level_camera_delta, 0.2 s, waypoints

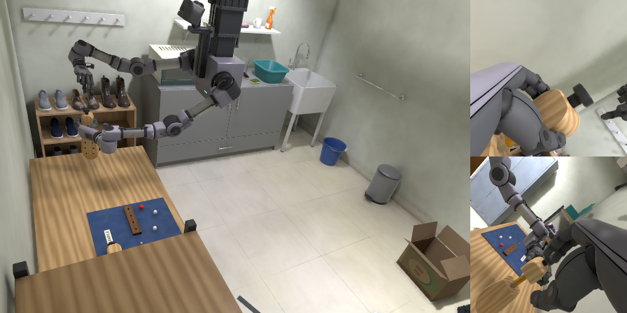R -661 787 1646, 14 87 -47, 62 -45 -64, 54, tips 15 12 125, 24 81 126, 5 81 126, -11 40 66, -27 38 60. L -611 881 1500, -28 -6 96, 96 0 28, 50, tips 15 -15 124, 24 -81 126, 5 -80 125, -12 -43 56, -28 -40 51. Base. Camera 1200, 10 54 84, 98 -18 0

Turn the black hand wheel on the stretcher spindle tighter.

R500518500t500500500i500500500r500500500l500500500 L499518500500500500485t504465490i499518497m499518495r500500500l500500500 B500500500
